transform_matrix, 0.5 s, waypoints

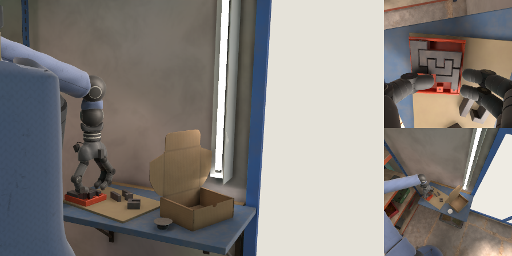R 611 -603 41, -1 0 -100, 32 -95 0, 43, tips 0 -34 159, 15 32 160, -15 32 161. Base. Camera -735 -10 516, 79 -59 -17, -60 -80 3
matrix: 0.947 0.320 -0.006 0.611 0.320 -0.947 -0.004 -0.603 -0.008 0.002 -1.000 0.041; gripper: 0.043; thumb: 0.000 -0.034 0.159; index: 0.015 0.032 0.160; middle: -0.015 0.032 0.161
base: 0.000 0.000 0.000

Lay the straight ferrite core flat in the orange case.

matrix: 0.994 0.109 -0.002 0.580 0.109 -0.994 0.002 -0.652 -0.002 -0.003 -1.000 0.068; thumb: 0.000 -0.033 0.159; middle: -0.015 0.032 0.160
